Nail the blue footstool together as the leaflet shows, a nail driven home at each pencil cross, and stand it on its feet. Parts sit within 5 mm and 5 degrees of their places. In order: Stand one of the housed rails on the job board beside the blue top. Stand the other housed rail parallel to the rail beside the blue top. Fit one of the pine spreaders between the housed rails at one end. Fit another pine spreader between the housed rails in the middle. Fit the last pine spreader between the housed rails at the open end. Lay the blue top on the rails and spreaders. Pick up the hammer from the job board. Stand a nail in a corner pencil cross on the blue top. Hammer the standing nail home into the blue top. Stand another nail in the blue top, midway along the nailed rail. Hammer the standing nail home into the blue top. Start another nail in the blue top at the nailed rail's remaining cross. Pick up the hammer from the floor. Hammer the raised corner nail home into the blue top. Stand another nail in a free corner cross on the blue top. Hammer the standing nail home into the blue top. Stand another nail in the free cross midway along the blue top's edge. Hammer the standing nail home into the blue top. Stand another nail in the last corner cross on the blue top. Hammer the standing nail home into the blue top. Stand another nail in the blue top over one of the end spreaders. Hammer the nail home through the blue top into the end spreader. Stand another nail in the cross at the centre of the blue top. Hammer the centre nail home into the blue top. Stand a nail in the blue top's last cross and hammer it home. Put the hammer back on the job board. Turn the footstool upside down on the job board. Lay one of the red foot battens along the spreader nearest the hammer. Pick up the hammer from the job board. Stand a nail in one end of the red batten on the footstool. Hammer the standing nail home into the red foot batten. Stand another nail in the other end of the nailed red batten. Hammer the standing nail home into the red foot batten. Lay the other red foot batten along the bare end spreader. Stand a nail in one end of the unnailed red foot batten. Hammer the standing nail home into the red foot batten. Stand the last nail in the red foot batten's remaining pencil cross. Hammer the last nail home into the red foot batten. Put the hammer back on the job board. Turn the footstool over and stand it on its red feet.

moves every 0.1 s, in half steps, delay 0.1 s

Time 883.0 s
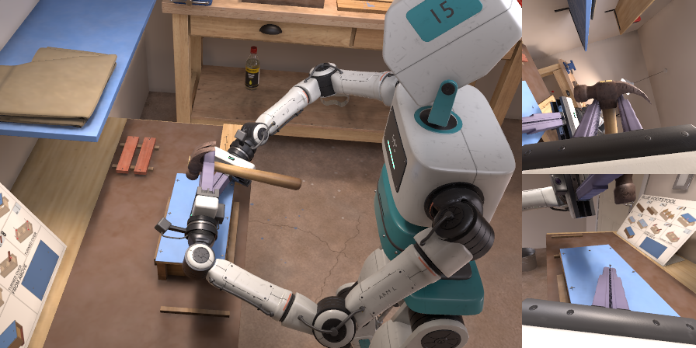C542 R476759500448534421416500555002e563725606 L483718503500478597512403478032e553746412

R502508499 L495552504490500488500e503502497
L517316480540500546500e497496503
L518312477539498544500
L508450493510500512500
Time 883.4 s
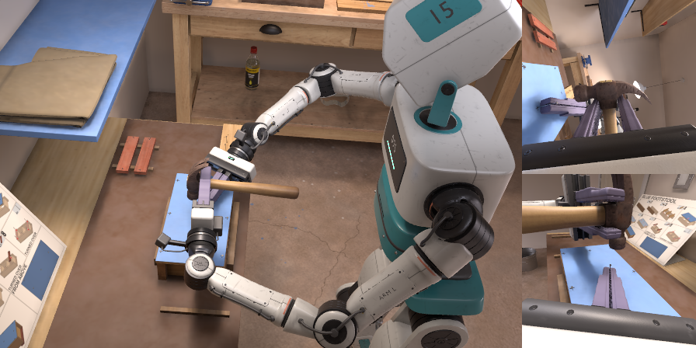C542 R477759500449534421416500554002e563725606 L483717503501476597514404476032e552746412

L485642517470500465500
L477732526450500442500e501502497
L495548504492500488500e503500495
L514326479534500542500e497494497
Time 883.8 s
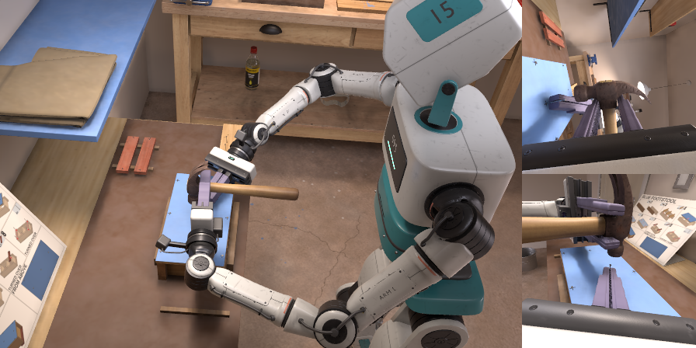C542 R477760500449534421416500555002e563725606 L481740505498493600493401493032e553747412

L513382481511500528500e495484478
L503544495464500486500
L493586498466498477500
L496532499
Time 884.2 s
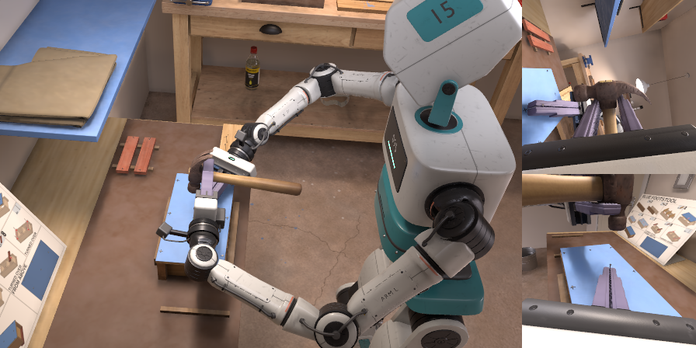C542 R477760500449534421416500554002e563725606 L482731503498498600501400498032e552743406

hold
hold
L506428500528502516500
L510372499552502532500
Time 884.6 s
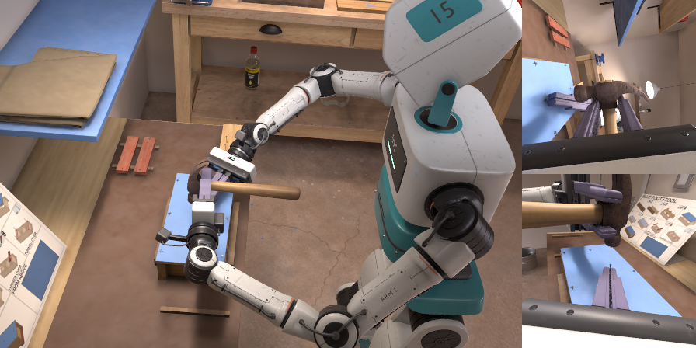C542 R477760500449534421416500554002e563725606 L482731503498498600501400498032e552744408

L508404498539500523500
L501492502509500501500
L486644517470500464500e505500488
L479734528448500441500e499496492
